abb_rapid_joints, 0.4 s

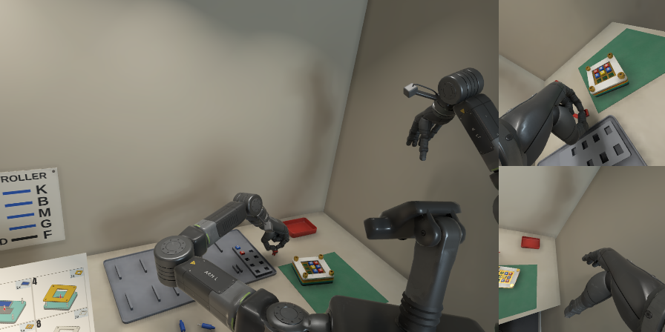R joints 148 8 -78 42 -94 106 -145, 545 -85 1293, 0 0 -100, 100 -1 0, 96, tips 15 -12 123, 21 106 124, 4 106 125, -13 107 122, -28 104 102. L joints 95 61 -78 92 106 -60 -28, 565 257 868, 4 -6 -100, -57 82 -7, 0, tips 17 -38 105, 19 -53 107, 7 -44 65, -10 -41 58, -21 -41 53. Torso joints 163. Base. Camera -459 280 1599, 92 9 -39, 14 -99 10
T_ROB_R: MoveAbsJ [147.6,8.2,-77.7,42.4,-94.0,106.1,-145.1], vmax, fine, tool0;
T_ROB_R: g_MoveTo 96.0;
T_ROB_R: Set_thumb [14.9,-12.0,123.1];
T_ROB_R: Set_index [21.1,105.6,124.2];
T_ROB_R: Set_middle [3.9,106.3,125.3];
T_ROB_R: Set_ring [-12.5,106.7,121.6];
T_ROB_R: Set_little [-28.1,104.4,102.2];
T_ROB_L: MoveAbsJ [95.5,60.8,-77.7,92.3,105.6,-60.3,-28.0], vmax, fine, tool0;
T_ROB_L: g_MoveTo 0.0;
T_ROB_L: Set_thumb [17.5,-38.4,105.2];
T_ROB_L: Set_index [19.1,-53.1,106.9];
T_ROB_L: Set_middle [6.7,-44.4,64.5];
T_ROB_L: Set_ring [-9.8,-41.5,58.0];
T_ROB_L: Set_little [-21.5,-41.0,52.6];
Set_torso [163.3];
Set_base [0.0,0.0,0.0];

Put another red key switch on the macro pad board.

T_ROB_R: MoveAbsJ [147.9,8.0,-77.6,42.0,-94.0,106.2,-145.3], vmax, fine, tool0;
T_ROB_L: MoveAbsJ [97.0,50.4,-80.5,93.1,103.9,-58.5,-25.8], vmax, fine, tool0;
T_ROB_L: Set_thumb [17.8,-41.0,104.0];
T_ROB_L: Set_index [19.2,-51.1,105.8];
T_ROB_L: Set_ring [-10.0,-41.7,57.9];
T_ROB_L: Set_little [-21.1,-41.0,52.4];
Set_torso [162.2];
Set_base [0.1,0.0,0.0];
